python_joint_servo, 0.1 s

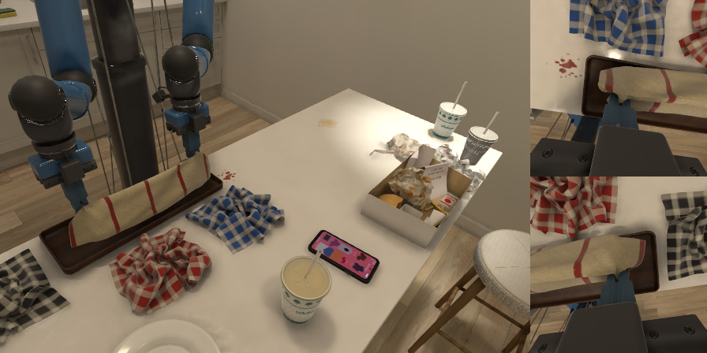R joints 30 12 107 4 -112 -28, 460 -416 1050, 12 0 -99, 0 -100 0, 3. L joints -45 25 86 -5 -106 42, 462 -134 1049, 12 0 -99, -1 -100 0, 3. Torso joints 838. Base. Camera 1045 -562 1560, -49 61 -63, 73 68 9
right.servo_j([0.518, 0.201, 1.865, 0.069, -1.960, -0.487])
right.gripper.move(0.003)
left.servo_j([-0.777, 0.438, 1.506, -0.087, -1.853, 0.741])
left.gripper.move(0.003)
torso.move(0.838)
base.move(0.000, 0.000, 0.000)

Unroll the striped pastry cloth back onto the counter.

right.servo_j([0.518, 0.187, 1.854, 0.060, -1.939, -0.484])
right.gripper.move(0.000)
left.servo_j([-0.777, 0.430, 1.491, -0.079, -1.839, 0.745])
left.gripper.move(0.000)
